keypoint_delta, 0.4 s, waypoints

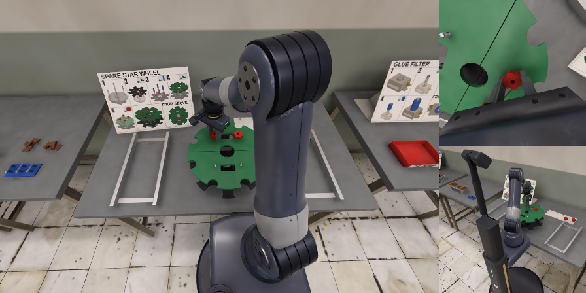R -21 567 462, 0 100 0, -81 0 59, 34. Base. Head -3 54. Camera 734, 0 81 58, 100 0 0

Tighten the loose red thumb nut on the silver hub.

R499500500461499511544499488
